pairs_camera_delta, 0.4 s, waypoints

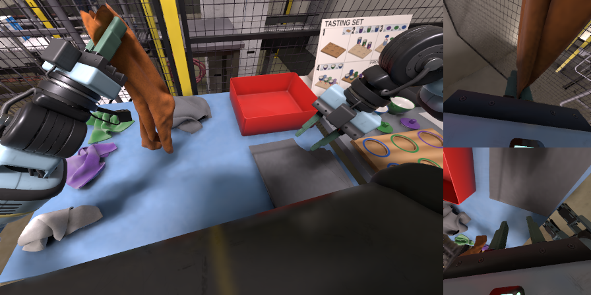R 223 -22 380, -34 56 76, 63 73 -25, 39. L -188 -213 261, 40 -91 14, -90 -35 26, 4. Base. Head -14 54. Camera 499, 0 -58 -81

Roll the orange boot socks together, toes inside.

R: position x=+0 y=+0 z=+0 rotation rx=-0.2 ry=-0.4 rz=+0.4 | L: position x=-35 y=+9 z=-7 rotation rx=+0.0 ry=-1.6 rz=-2.3 grip=-4 | base forward=-2 left=-8 turn_left=-2.9 | head pan=+0.0 tilt=-0.8
